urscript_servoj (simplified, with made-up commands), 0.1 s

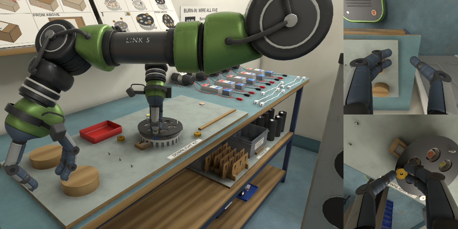R joints -32 7 71 38 -86 75, 391 47 76, 3 -1 -100, 66 -75 3, 15, tips 0 -17 144, 12 15 146, -12 15 146. L joints 28 -18 106 -36 -68 -115, 315 414 132, 0 0 -100, 8 100 0, 36, tips 0 27 145, 12 -26 147, -12 -26 146. Torso joints 834. Base. Camera -129 582 425, 60 -71 -38, -76 -65 0
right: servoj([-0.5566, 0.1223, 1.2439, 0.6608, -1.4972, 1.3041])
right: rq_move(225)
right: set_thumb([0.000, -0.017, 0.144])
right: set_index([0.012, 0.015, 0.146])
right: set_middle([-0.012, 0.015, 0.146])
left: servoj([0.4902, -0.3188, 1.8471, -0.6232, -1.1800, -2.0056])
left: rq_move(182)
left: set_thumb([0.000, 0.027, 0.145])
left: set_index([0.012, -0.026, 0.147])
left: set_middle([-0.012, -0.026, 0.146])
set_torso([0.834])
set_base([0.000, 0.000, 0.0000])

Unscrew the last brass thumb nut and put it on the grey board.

right: servoj([-0.6011, 0.2481, 1.0771, 0.4590, -1.8223, 0.7626])
right: rq_move(255)
right: set_thumb([0.000, -0.001, 0.138])
right: set_index([0.012, 0.005, 0.142])
right: set_middle([-0.012, 0.004, 0.142])
left: servoj([0.4894, -0.3194, 1.8479, -0.6235, -1.1804, -2.0050])
